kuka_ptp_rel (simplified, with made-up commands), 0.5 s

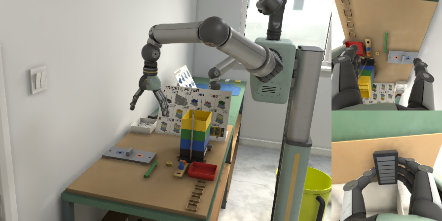R joints 87 76 -122 117 -59 -16 -54, 357 -405 50, 0 -1 -100, -100 -1 0, 44, tips 0 -31 144, 23 31 146, 0 31 146, -23 31 146. L joints 132 52 -131 100 -80 22 -49, 521 377 332, 1 0 -100, 100 1 1, 126, tips 0 75 145, 23 -72 147, 0 -72 147, -23 -72 147. Torso joints 774. Base. Camera 90 1653 739, 26 -92 -29, -96 -28 4

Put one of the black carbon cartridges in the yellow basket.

R: PTP_REL {A1 9.42, A2 1.22, A3 7.58, A4 2.57, A5 -14.83, A6 8.12, A7 4.01}
R: GRIP(28.9)
R: SET_thumb({thumb_x 0.0, thumb_y -8.4, thumb_z 4.7})
R: SET_index({index_x 0.0, index_y 5.6, index_z 2.2})
R: SET_middle({middle_x 0.0, middle_y 4.7, middle_z 1.7})
R: SET_ring({ring_x 0.0, ring_y 4.7, ring_z 1.8})
L: PTP_REL {A1 -0.21, A2 -0.03, A3 -0.03, A4 -0.04, A5 0.18, A6 -0.11, A7 0.04}
SET_torso({t1 1.5})
